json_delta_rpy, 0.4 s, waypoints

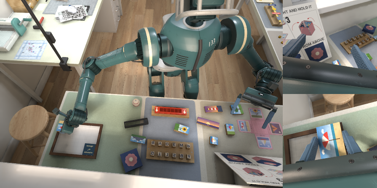R 251 -708 50, -18 -62 -76, -96 27 1, 58. L 446 131 255, 68 -65 -34, -73 -64 -22, 110. Base. Camera 630 -332 907, -50 7 -86, 17 98 -2

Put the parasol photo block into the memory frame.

{"right": {"position": {"x": 4.8, "y": 2.2, "z": -3.3}, "rotation": {"roll": 0.0, "pitch": 0.1, "yaw": 0.4}, "grip": 0.47}, "left": {"position": {"x": 0.1, "y": 0.0, "z": -0.2}}}
